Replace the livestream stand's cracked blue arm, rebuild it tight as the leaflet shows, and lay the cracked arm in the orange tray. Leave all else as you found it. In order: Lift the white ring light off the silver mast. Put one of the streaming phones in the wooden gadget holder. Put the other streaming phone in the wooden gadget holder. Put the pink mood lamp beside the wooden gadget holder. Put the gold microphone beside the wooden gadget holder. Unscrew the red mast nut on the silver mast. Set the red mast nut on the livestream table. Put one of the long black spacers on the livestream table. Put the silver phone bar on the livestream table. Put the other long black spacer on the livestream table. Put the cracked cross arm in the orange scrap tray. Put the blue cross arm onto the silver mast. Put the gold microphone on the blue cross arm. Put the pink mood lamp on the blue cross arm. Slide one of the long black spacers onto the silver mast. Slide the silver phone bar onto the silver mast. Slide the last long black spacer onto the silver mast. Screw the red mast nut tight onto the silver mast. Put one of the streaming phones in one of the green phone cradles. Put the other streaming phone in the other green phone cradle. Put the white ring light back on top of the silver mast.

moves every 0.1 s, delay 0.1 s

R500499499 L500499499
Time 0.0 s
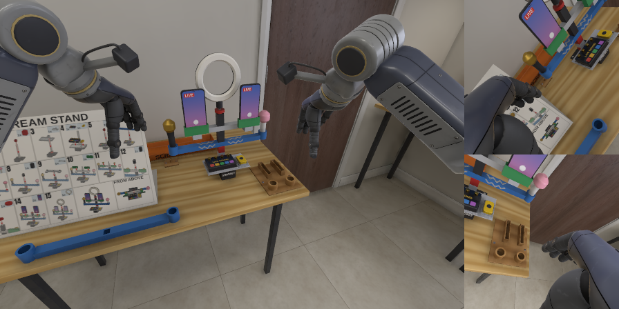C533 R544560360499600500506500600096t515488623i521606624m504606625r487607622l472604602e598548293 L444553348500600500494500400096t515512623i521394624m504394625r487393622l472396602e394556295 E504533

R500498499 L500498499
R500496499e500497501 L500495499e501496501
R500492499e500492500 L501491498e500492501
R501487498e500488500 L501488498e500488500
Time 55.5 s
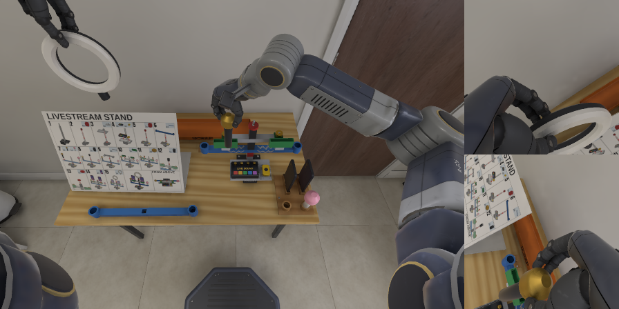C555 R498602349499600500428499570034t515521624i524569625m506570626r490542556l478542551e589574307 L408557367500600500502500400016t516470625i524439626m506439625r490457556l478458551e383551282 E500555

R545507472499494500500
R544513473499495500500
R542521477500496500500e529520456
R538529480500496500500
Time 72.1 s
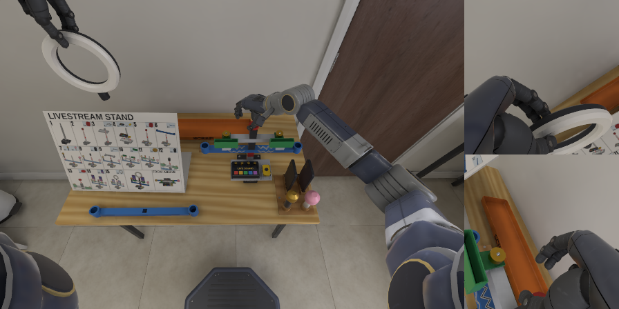C555 R512634380487598513433481572046t526521624i524583625m506583625r490540566l479540559e587601296 L408556367500600500502500400016t516470625i524440626m506439625r490457556l478458551e384551283 E500555

R511502521500505499500t484490499
R501500519501504500500t484503499
R490498513501504500500t491506499
R484497505501505500500t500507500
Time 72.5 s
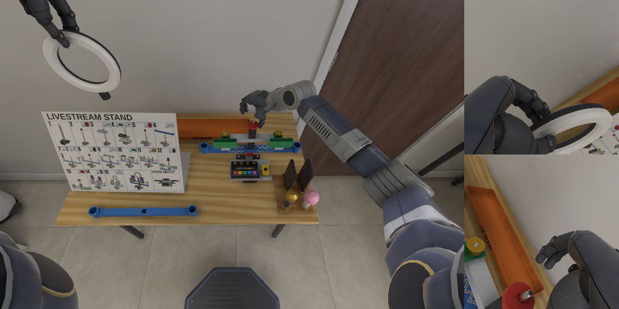C555 R515635386489598513439482577066t511501623i524583625m506583625r490540566l479540559e584599298 L408557367500600500502500400016t516470625i524439626m506439625r490457556l478458551e383551283 E500555

R483497495501505500500t506508501
R485498487500505500500t512507502e497501501
R492500482500505501500t514504502
R499501479499505501500t516496502
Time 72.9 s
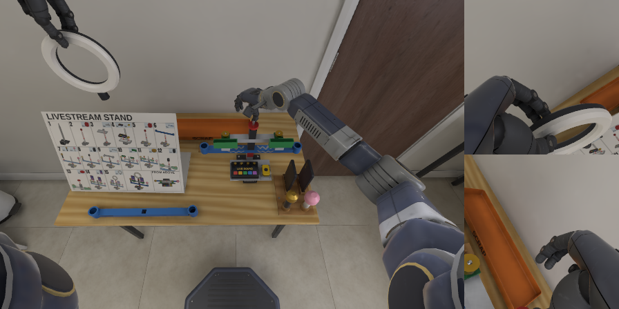C555 R510634387490598515444482581051t503517623i524583625m506583625r490540566l479540559e581598299 L408557367500600500502500400016t516470625i524439626m506439625r490457556l478458551e383551282 E500555

R506503478499505500500t517489502
R516504484500506499500t510482501
R521504494500506500500t502481501
R522503504500506500500t497485500
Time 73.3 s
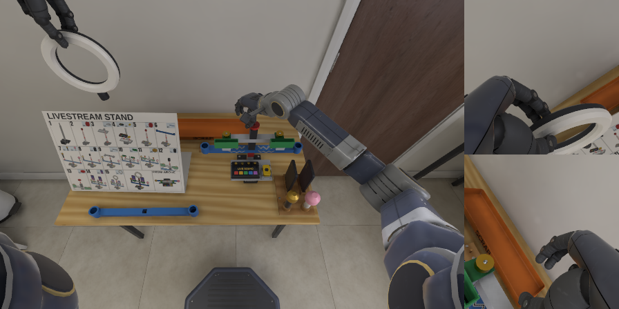C555 R512634381491598516450482585048t525519624i524583625m506583625r490540566l479540559e585602295 L408557367500600500502500400016t516470625i524439626m506439625r490457556l478458551e384551282 E500555

R524501512500505500500t496490500
R524501513499504499500t494496500
R513501503496503498500t492503500
R498501488492501496500t491507500e499490509
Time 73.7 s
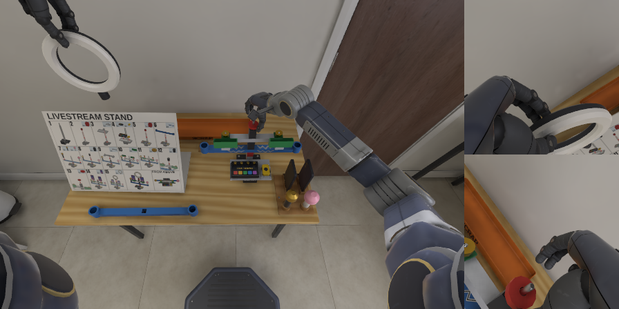C555 R520634384492598515457483588066t524501624i524583625m506583625r490540566l479540559e586602294 L408556367500600500502500400016t516470625i524439626m506439625r490457556l478458551e383551283 E500555

R491500481490500495500t494508500
R492500481490500495500
R495500488494500497500t499504500
hold
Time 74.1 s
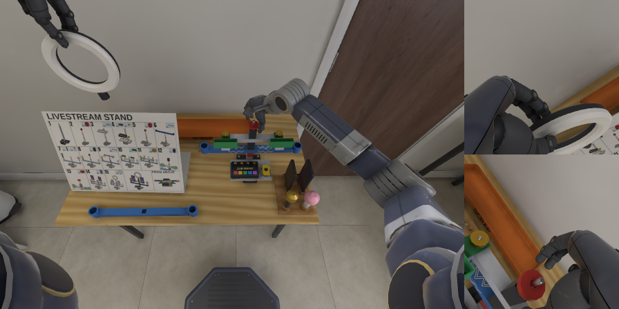C555 R518635378499600502457498590058t516509624i524583625m506583625r490540566l479540559e585598298 L408556367500600500502500400016t516470625i524439626m506439625r490457556l478458551e383551282 E500555

hold
hold
R499499498503500501500
R497499497505500503500
